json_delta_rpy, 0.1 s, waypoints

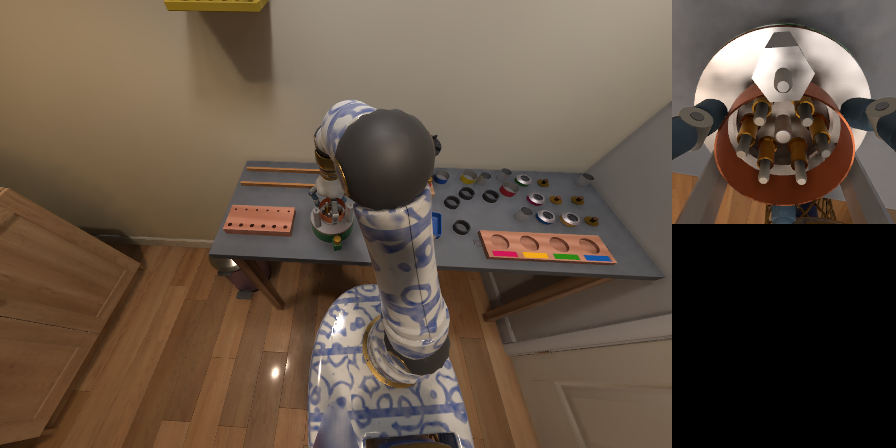R 462 136 101, 1 -1 -100, -39 -92 0, 82, tips 0 -49 146, 43 24 146, -43 25 147. Base. Camera 11 147 671, 56 -3 -83, -5 -100 0

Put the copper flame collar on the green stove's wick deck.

{"arm": {"position": {"x": 0.3, "y": 1.2, "z": -4.4}, "rotation": {"roll": 0.5, "pitch": 0.0, "yaw": 0.0}, "grip": 0.47, "thumb": {"thumb_x": 0.0, "thumb_y": 9.0, "thumb_z": -1.6}, "index": {"index_x": -10.6, "index_y": -6.3, "index_z": -1.0}, "middle": {"middle_x": 11.1, "middle_y": -7.7, "middle_z": -1.2}}, "base": {"forward": 0.2, "left": -0.3, "turn_left": 0.0}}
